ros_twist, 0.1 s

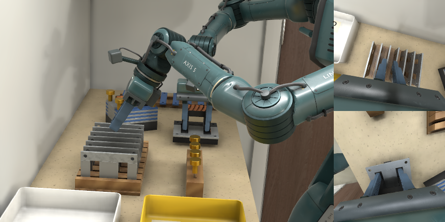R 356 -232 51, 0 1 -100, 98 -18 0, 48. L 577 -30 132, 49 -9 -86, -17 -99 0, 17. Base. Camera 646 1118 553, -15 -94 -32, -99 14 5

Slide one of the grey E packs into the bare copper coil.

right_twist: {linear: {x: 0.021, y: 0.123, z: -0.001}, angular: {x: 0.00, y: 0.00, z: 0.00}}
right_gripper: {position: 0.048}
left_twist: {linear: {x: 0.000, y: 0.000, z: 0.000}, angular: {x: 0.00, y: 0.00, z: 0.00}}
left_gripper: {position: 0.017}
cmd_vel: {linear: {x: 0.000, y: 0.000}, angular: {z: 0.00}}
